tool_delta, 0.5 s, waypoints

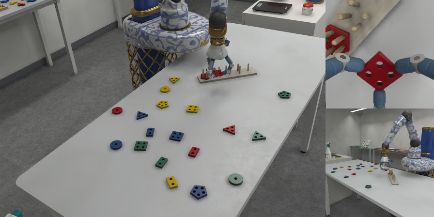R 184 769 1344, -1 100 0, 41 0 -91, 47, tips 0 -31 136, 27 16 134, -28 15 134. Base. Camera 833, -4 57 82, 100 7 0

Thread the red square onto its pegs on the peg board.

R542440500501499498485t500507497i490495496m510494496 B500500500
